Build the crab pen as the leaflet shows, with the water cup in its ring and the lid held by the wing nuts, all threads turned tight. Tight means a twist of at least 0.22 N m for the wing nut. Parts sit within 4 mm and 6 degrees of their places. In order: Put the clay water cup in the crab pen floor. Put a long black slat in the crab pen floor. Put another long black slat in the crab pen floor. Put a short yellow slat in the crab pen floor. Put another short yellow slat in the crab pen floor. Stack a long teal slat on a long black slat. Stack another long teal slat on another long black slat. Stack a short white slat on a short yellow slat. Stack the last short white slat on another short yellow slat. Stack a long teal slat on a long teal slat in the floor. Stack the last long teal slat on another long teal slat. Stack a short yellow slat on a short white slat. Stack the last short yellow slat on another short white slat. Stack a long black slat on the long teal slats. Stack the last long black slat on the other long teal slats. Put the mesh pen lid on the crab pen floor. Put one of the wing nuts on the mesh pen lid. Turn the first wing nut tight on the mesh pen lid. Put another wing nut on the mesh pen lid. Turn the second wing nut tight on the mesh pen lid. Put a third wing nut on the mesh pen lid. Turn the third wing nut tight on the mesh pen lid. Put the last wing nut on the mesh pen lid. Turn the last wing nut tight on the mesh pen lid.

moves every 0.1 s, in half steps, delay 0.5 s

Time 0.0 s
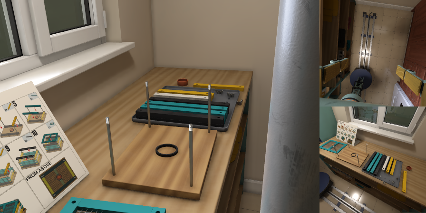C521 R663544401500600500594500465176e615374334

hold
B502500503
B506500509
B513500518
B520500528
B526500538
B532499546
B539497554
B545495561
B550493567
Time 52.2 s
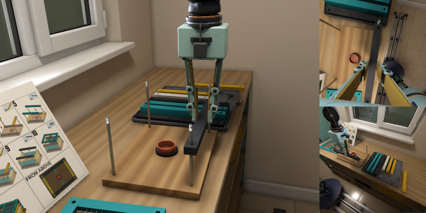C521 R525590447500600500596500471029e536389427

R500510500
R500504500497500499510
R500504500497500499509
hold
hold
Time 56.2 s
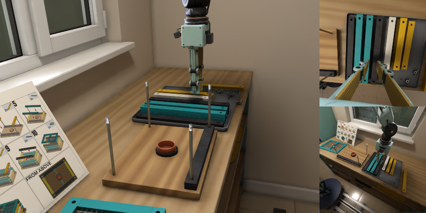C521 R532596539500600498537502593033e552421465

hold
hold
hold
hold
R488504504
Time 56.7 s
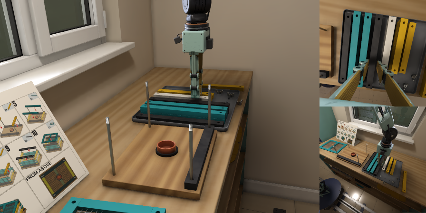C521 R532600542500600499533501594033e552426468

R475506509
R458512515
R449514518
R456520514502500499500
R473524510
R492528502
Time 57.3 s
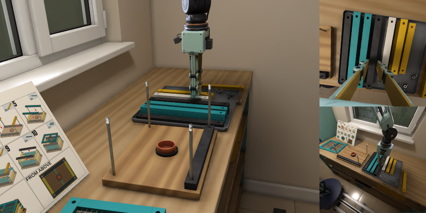C521 R529600543500600500534501594033e550427468

R496524502
R500514500
R500506500
hold
hold
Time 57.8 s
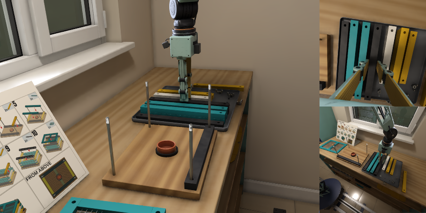C521 R521606546501600500534500594033e544433471

hold
R500500500500500500479
hold
hold
hold
hold
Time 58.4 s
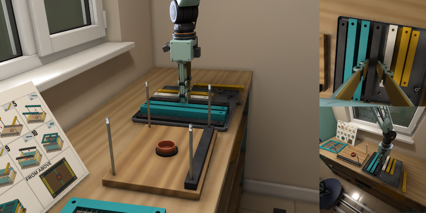C521 R521608546500600500533500594033e544434472

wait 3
R500484500
R499466498
R493438486500492500500
R485420472500480500500
R477412456497470499500
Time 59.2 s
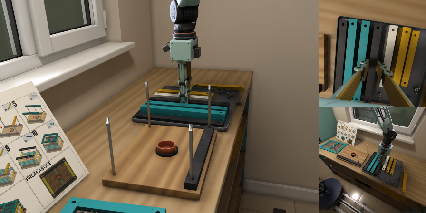C521 R521608546500600500533500594029e544435472

R472416447497464499500
R469422442497460499500
R468422440497460499500
R468424440496460500500
R468428440495460498500
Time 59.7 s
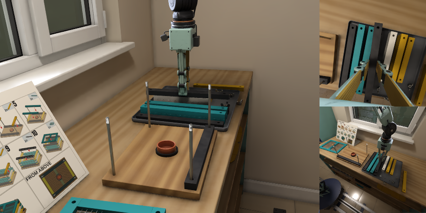C521 R518592540500600501521499598029e544421463

R467432438496460500500
R465436435497462499500
R464444433497462499500
R463454429497460499500
R460468424496460500500
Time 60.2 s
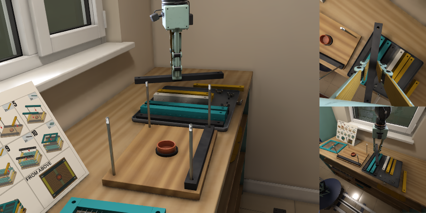C521 R510572525500600501485499599029e541404447

R455480420496460500500
R452490414496460500500
R452496410497460499500
R451500408497460499500
R451500408497460499500
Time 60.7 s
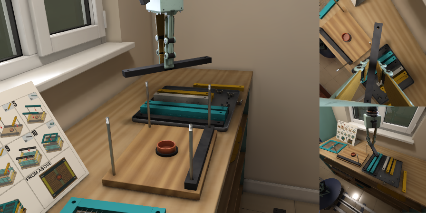C521 R500558507500600502451498587029e538391430

R452500410496460500500
R452500410496462502500
R451500413496462502500
R455500415496464500500
R463508429496470500500
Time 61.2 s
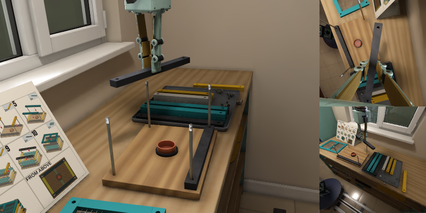C521 R487557483501600502423499563029e531384417

R472514447496476502500
R483524473496486502500
R493530490
R499526498
R500516500
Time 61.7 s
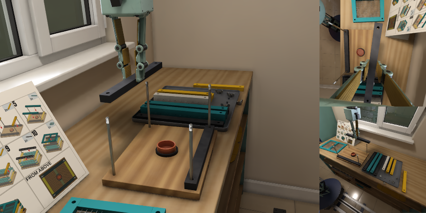C521 R477557463501600501407500537029e526381407

hold
R500502500
hold
R500500500
hold
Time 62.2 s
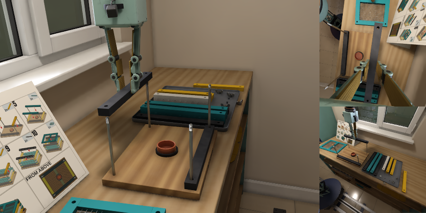C521 R474564457500600499404501529029e521383406

hold
hold
R500502500
R499506503
R499510503
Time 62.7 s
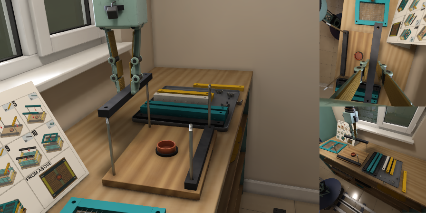C521 R473564457500600500404500529029e521384407

R499512503
R500512500501500502500
R502510499500500504500
R503510501499500507500
R504510503498500505500
R501510502497500504500
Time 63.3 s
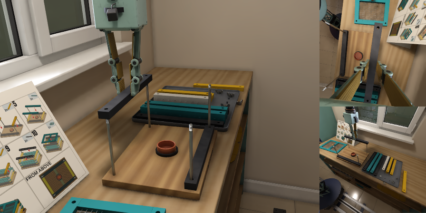C521 R473566458500600500404500529029e519385408

R500510500
R500508500
R500508500
R500508500502500499500
R499508498503500496500
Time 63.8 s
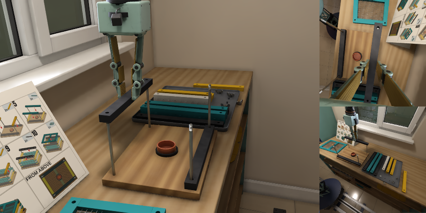C521 R474569458496600499404497529029e520385410

R496506497503500494500
R497504499503500494500
hold
hold
R500498500
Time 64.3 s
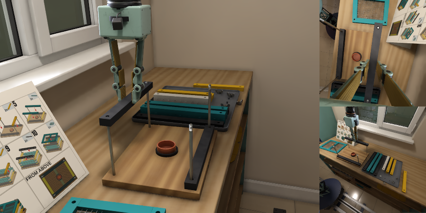C521 R474571458497600499404497529029e519387412

hold
hold
R500514500
R500534500
R500566500
R500588500
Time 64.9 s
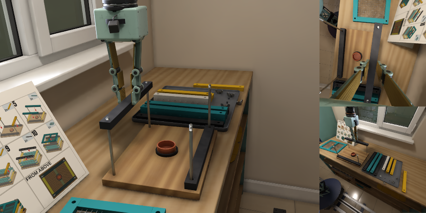C521 R473572458500600501404500529029e517388411

R500604500
R500606500
R500594500
R500576500501500502500
R499548498
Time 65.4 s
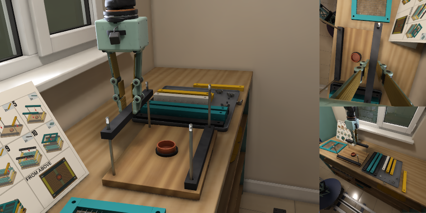C521 R473582457500600500404500529029e513392415

R500524500
R500508500
R500504500500500500510
R500502500500500500509
hold
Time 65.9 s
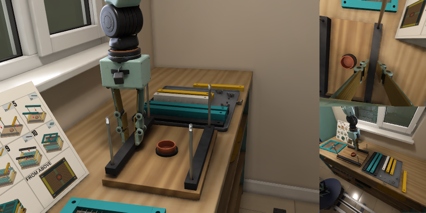C521 R473606458500600500404500529029e502409427

hold
hold
hold
hold
hold
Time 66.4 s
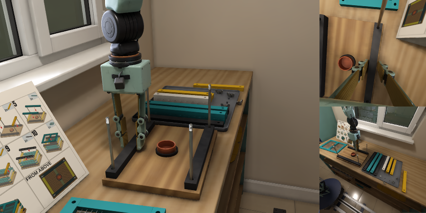C521 R473608458500600499404500529039e500412429

R500486500
R501468502502502499500
R508442516502510499500
R515422533500520500500
R519410549497528499500
R521406552497532499500
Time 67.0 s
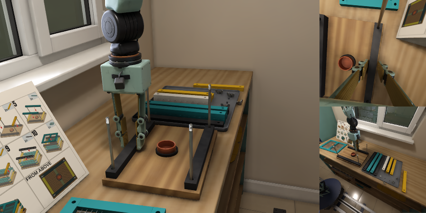C521 R473607458500600500404500529038e501411429

R520406555499532498500
R525404555501532497500
R524406558502534499500
R526414561500534500500
R531434576499536498500
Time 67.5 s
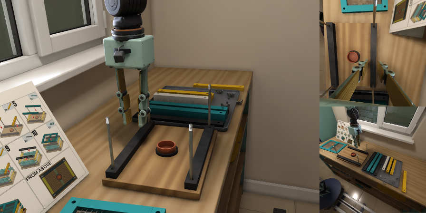C521 R476589465500600500410499544038e510401424

R536460594499536498500
R541486603499534498500
R545498605502534499500
R545502605502534499500
R543506606504534498500
